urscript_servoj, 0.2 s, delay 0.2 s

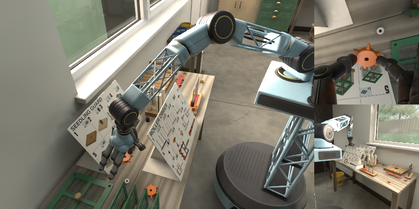R joints -45 65 22 61 -33 56 -11, 584 720 128, 14 -1 -99, 9 100 0, 41, tips 0 -33 176, 30 109 169, 0 31 178, -30 109 168. Torso joints 518. Camera 125 1133 877, 44 -66 -61, -84 -54 -3
servoj([-0.7940, 1.1322, 0.3861, 1.0696, -0.5802, 0.9723, -0.1967])
rq_move(187)
set_thumb([0.000, -0.033, 0.176])
set_index([0.030, 0.109, 0.169])
set_middle([0.000, 0.031, 0.178])
set_ring([-0.030, 0.109, 0.168])
set_torso([0.518])

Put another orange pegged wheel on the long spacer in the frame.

servoj([-0.7658, 1.0420, 0.4145, 1.1208, -0.5680, 1.0287, -0.1385])
rq_move(213)
set_thumb([0.000, -0.027, 0.175])
set_index([0.030, 0.102, 0.173])
set_middle([0.000, 0.022, 0.176])
set_ring([-0.030, 0.102, 0.173])
